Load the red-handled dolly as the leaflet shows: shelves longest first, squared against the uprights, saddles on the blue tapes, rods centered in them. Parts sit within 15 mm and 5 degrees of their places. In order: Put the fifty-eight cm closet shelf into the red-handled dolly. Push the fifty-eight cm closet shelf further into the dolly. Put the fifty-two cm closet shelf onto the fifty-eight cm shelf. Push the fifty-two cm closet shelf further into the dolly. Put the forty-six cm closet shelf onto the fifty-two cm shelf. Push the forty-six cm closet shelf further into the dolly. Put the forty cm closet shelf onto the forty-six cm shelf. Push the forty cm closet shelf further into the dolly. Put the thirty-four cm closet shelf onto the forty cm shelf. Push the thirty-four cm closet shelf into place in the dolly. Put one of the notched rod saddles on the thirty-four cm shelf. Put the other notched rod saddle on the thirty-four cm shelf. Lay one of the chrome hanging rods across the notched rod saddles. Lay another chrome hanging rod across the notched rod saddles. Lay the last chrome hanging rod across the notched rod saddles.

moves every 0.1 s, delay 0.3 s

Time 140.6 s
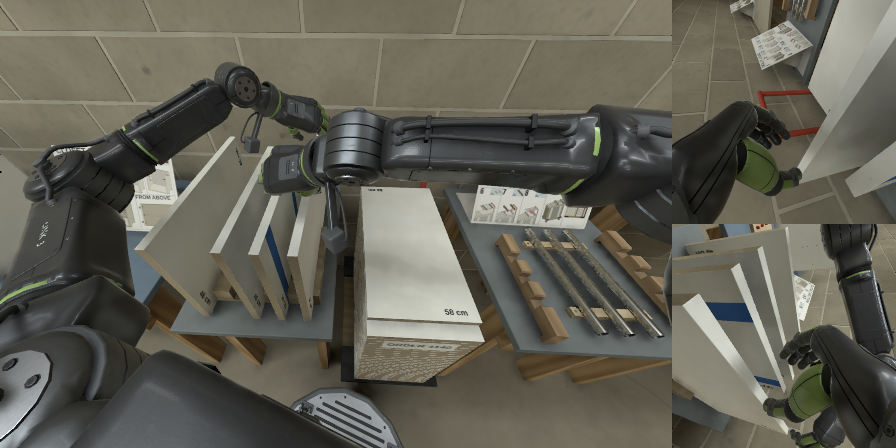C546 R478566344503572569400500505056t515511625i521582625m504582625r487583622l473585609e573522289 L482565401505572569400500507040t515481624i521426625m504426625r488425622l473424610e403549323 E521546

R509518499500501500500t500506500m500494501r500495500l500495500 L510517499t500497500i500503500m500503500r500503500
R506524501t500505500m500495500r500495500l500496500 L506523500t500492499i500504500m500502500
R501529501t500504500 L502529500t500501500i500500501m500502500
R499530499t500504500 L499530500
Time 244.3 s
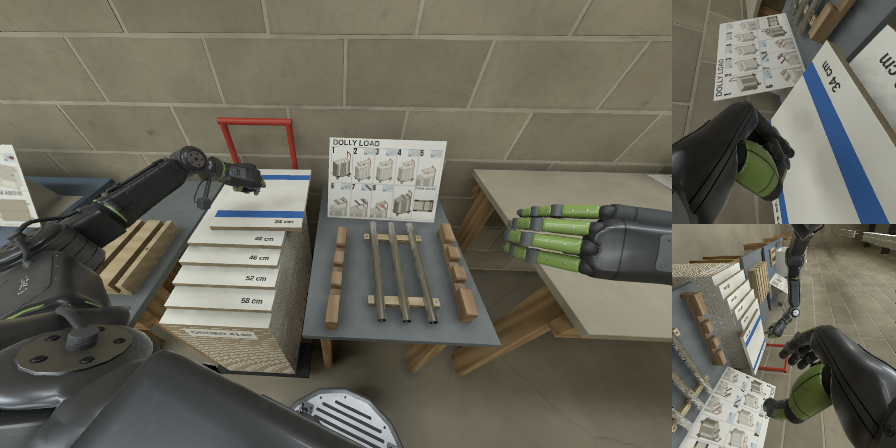C546 R569560305481563575402483490056t515511624i521583625m503582626r488582622l472584610e629548206 L438613404491585552401498486000t521456580i518453624m506457575r490460566l477461560e391571309 E521546

L552503510502507509500
L552503510502507509500
L549504509502507509500
L537509506502505507500
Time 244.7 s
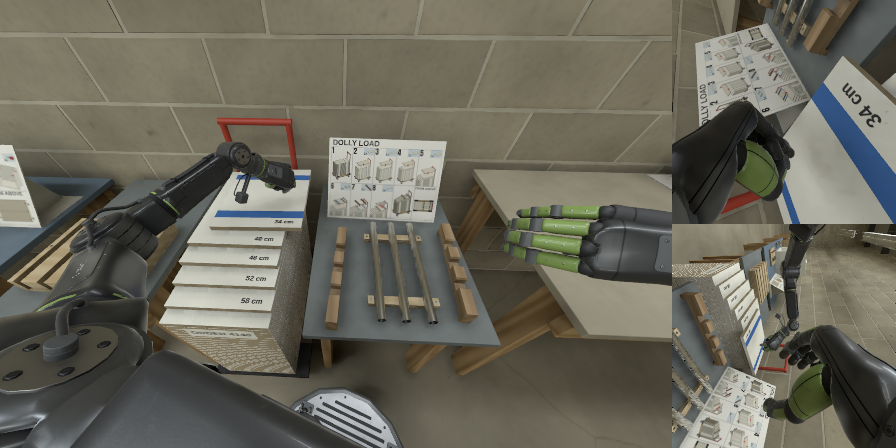C546 R569560305481563575402483490056t515511624i521583625m503582626r488582622l472584610e629548206 L460615409486582555401485497000t521456580i518453624m506457575r490460566l477461560e406575320 E521546

L523515504501503504500
L510521502
L501524500
L495522500
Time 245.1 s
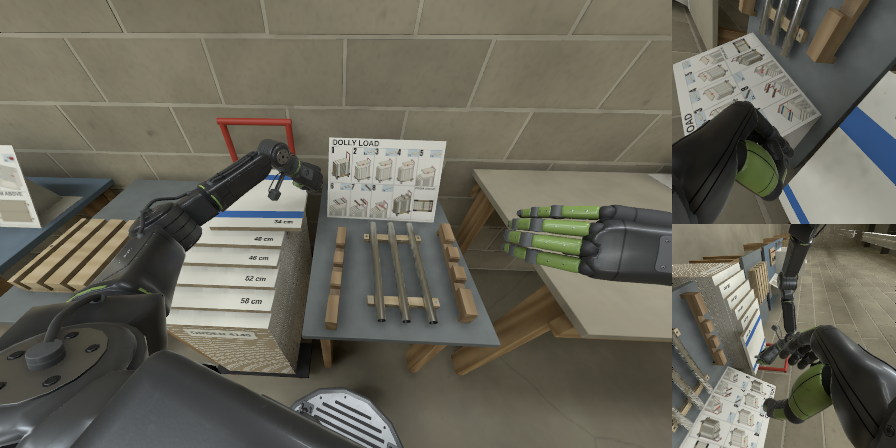C546 R568560304481563575402483490056t515511624i521583625m503582626r488582622l472584610e629548206 L476619412481579558403474504000t521456580i518453624m506457575r490460566l477461560e419577327 E521546

L493517500
L491509501
L487503502
L486499503
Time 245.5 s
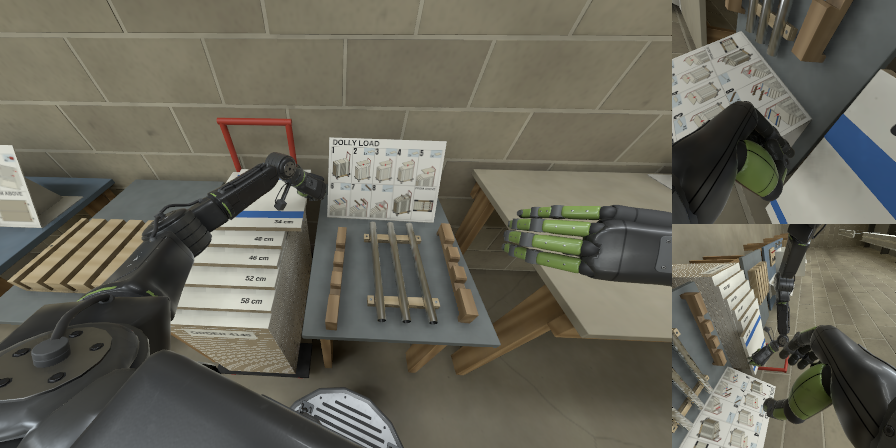C546 R568560304481563575402483490056t515511624i521583625m503582626r488582622l472584610e629548206 L476629413482579558403474505000t521456580i518453624m506457575r490460566l477461560e421581326 E521546

L486499502
L485499503
L483499504
L484499504
